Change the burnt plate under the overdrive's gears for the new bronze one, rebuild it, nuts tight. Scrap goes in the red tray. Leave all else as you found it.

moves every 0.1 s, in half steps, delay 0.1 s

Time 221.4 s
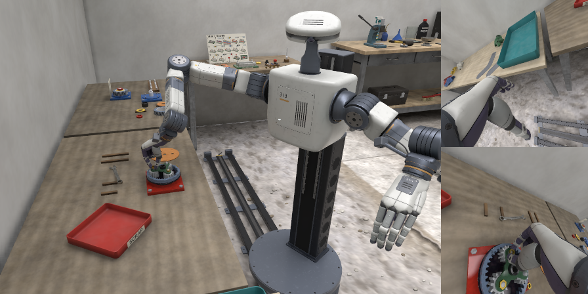C526 R432657531500600500404500529002t515534624i516558625m507545563r490542556l478542551e454580602 L597631404500600500572500569096t515512623i521394624m504394625r487393622l472396602e674628456

R500498500498396500500e527534602
R500500500498394500500
R500500502498406500500
R500500502498424500500
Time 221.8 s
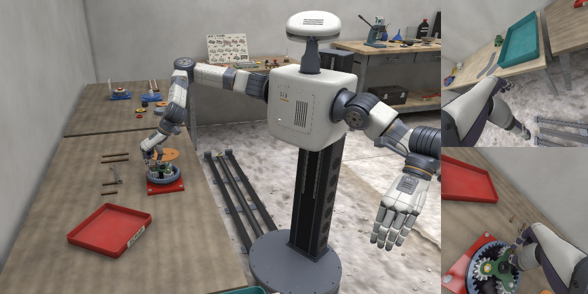C526 R432657531500600501409500458002t515535624i516558625m507545563r490543556l478542551e459586622 L597631405500600500572500569096t515512623i521394624m504394625r487393622l472396602e674628456

R500498500498450500500
hold
R498498502500494498500
R498498502
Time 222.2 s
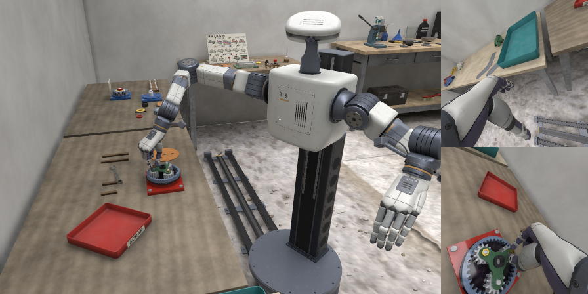C526 R432657531499600500431500427002t515535624i516558625m507545563r490543556l478542551e462588629 L597631405500600500572500569096t515512623i521394624m504394625r487393622l472396602e674628456

R498496500
R500494500
R500492500
R500490500
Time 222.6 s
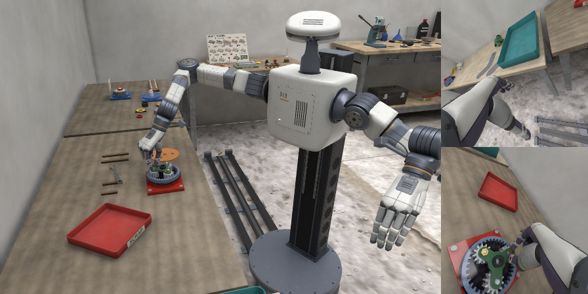C526 R432656531500600500432500427002t515535624i516558625m507545563r490543556l478542551e462588629 L597631405500600500572500569096t515512623i521394624m504394625r487393622l472396602e674628456

R500492500
hold
hold
R500500500
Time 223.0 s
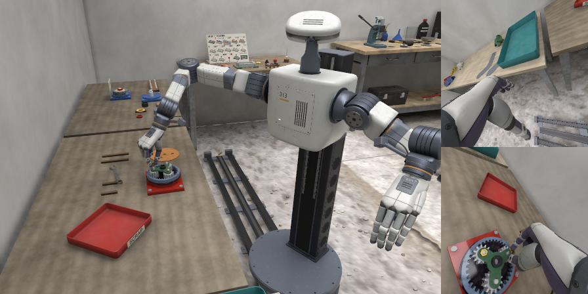C526 R432655531500600500431500427002t515535624i516558625m507545563r490543556l478542551e462588629 L597631405500600500572500569096t515512623i521394624m504394625r487393622l472396602e674628456

hold
R500500500500502500500
R499500496500518500500t504513496i502489496
R500500490500538500500
R501500482500564500500
R500500476500584502500e468478415
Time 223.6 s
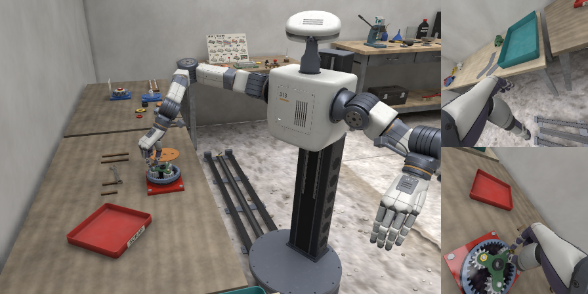C526 R432655530501600500420501440002t516535624i516558625m507545563r490543556l478542551e461587627 L597631405500600500572500569096t515512623i521394624m504394625r487393622l472396602e674628456

R499498471500596502500e466472393
R497498473502598502500e470474381
R498500473502600500500e476482378
R498500473500600500500t501513496
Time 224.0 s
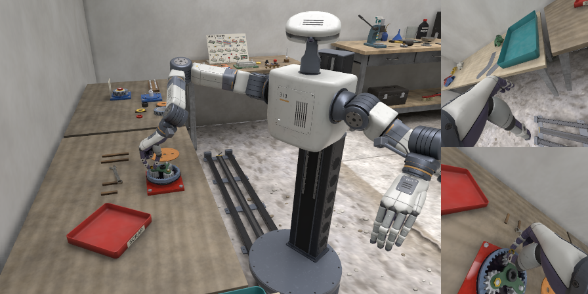C526 R432655525500600500400500500002t516535624i516558625m507545563r490543556l478542551e455583609 L597631404500600500572500569096t515512623i521394624m504394625r487393622l472396602e674628456

R498500473500600500500
R500500474502602500500
R500500474502602498500
R500502474500600500500e511500398
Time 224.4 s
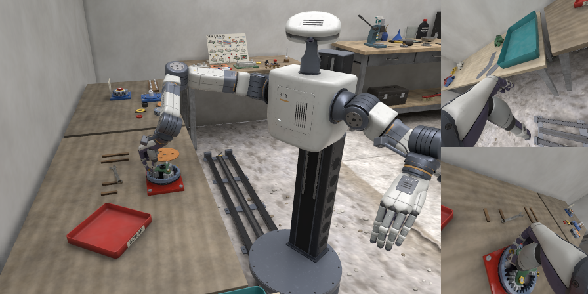C526 R431655520500600500423500563001t515535624i516558625m507545563r490543556l478542551e453583586 L597631405500600500572500569096t515512623i521394624m504394625r487393622l472396602e674628455

R498502475500600500500e518490406
R497502479500598500500e519496414
R499506482500598500500e518514432
R499510484500598500500e517520438
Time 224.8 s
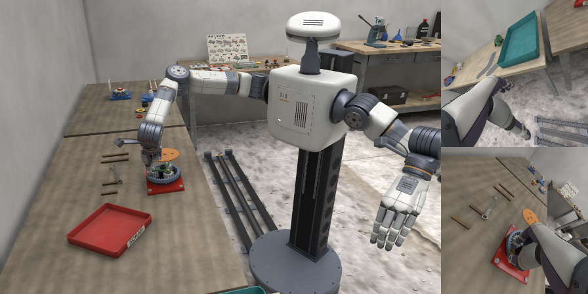C526 R431655515500600500480500598001t515535624i516558625m507545563r490543556l478542551e456583567 L597631404500600500572500569096t515512623i521394624m504394625r487393622l472396602e674628456

R498512486500600500500e515526446
R498512487500600500500
R499516492500598500500
R499520494500598500500
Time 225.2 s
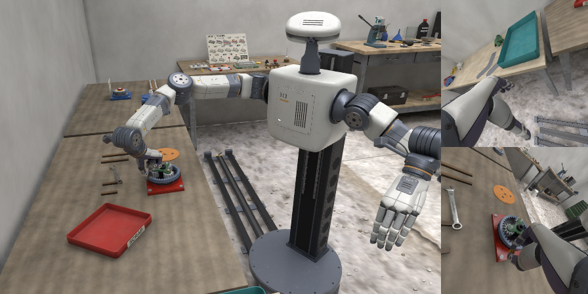C526 R431657512500600500546500589001t515535624i516558625m507545563r490543556l478542551e459588556 L597631404500600500572500569096t515512623i521394624m504394625r487393622l472396602e674628456

R498522498500600502500
R498524498500600502500
R498524500500600500500
R500526500498600500500
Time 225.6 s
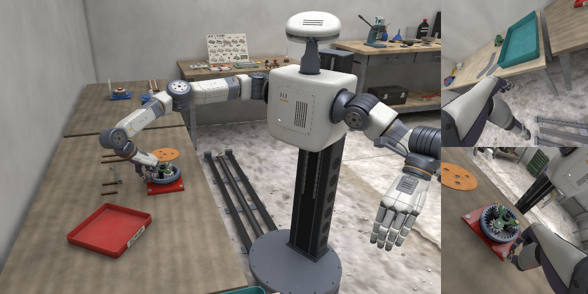C526 R431662511500600501592500540001t515535624i516558625m507545563r490543556l478542551e458596558 L597631404500600500572500569096t515512623i521394624m504394625r487393622l472396602e674628456

R500526502498600500500
R500524502500596500500
R500520502500576500500
R500518500500554502500
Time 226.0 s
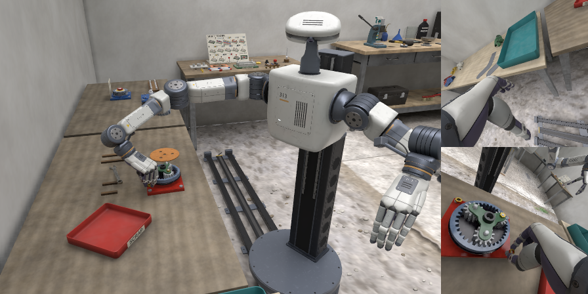C526 R431667512500600501597500475001t515535624i516558625m507545563r490543556l478542551e454599572 L597631405500600500572500569096t515512623i521394624m504394625r487393622l472396602e674628456

R500518498498528502500
R500516500
R500512500
R500504500500500500500
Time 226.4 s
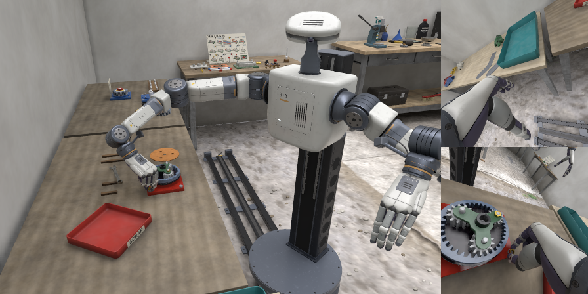C526 R431670511500600500591500458001t515535624i516558625m507545563r490543556l478542551e453600580 L597631405500600500572500569096t515512623i521394624m504394625r487393622l472396602e674628456

hold
hold
Rt502509497i501491497
Rt500503499i500497499
Rt500499500i500501500
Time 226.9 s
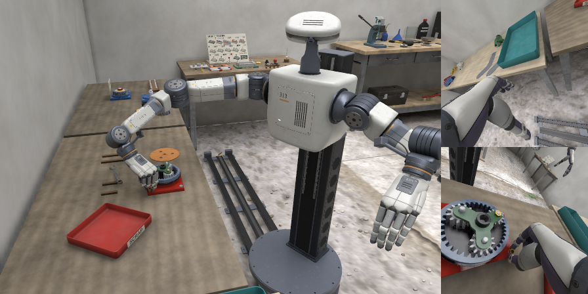C526 R431670511500600500591500458002t515535624i516558625m507545563r490543556l478542551e453600580 L597631405500600500572500569096t515512623i521394624m504394625r487393622l472396602e674628456

Rt500497500i500503500
hold
hold
hold
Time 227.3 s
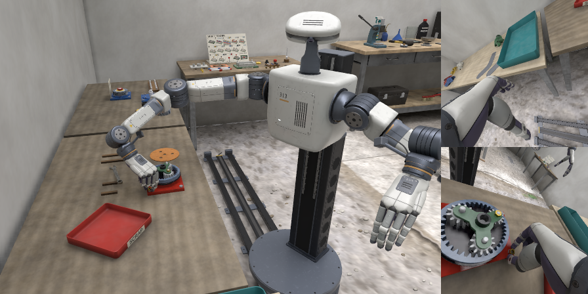C526 R431670511500600500591500458006t515532624i516561625m507545563r490543556l478542551e453600580 L597631405500600500572500569096t515512623i521394624m504394625r487393622l472396602e674628456

hold
R500498500
R500490500
R500476500i500501500m500500502r500499502l500499501
R500450500m500498504r500498504l500499503
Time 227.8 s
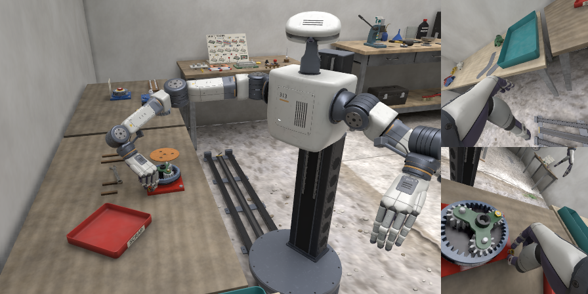C526 R431669511500600500591500458006t515532624i516561625m507545563r490543556l478542551e453600580 L597631405500600500572500569096t515512623i521394624m504394625r487393622l472396602e674628456

R504432503500504500500t500499500m500497505r500497505l500499503
R517432517500528500500m500499506r500499506l501499505
R535446534500558500500i499500500
R550466553500586500500m500500503r500500504l500500503
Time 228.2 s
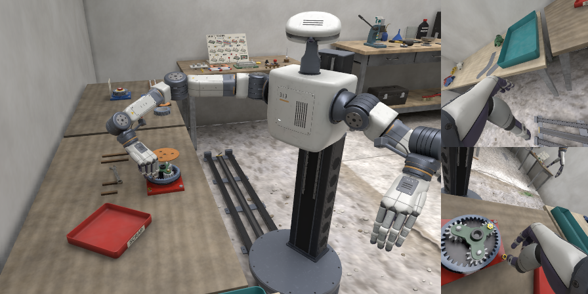C526 R433657513500600501585501447006t515531624i516562625m507543569r490540562l479540556e452594586 L597631404500600500572500569096t515512623i521394624m504394625r487393622l472396602e674628456

R559484559500598500500m500500502l500500502e531472666
R559498557498600500500m500500502r500500502l500500502
R553504544498590500500m499500502
R536510526498568498500
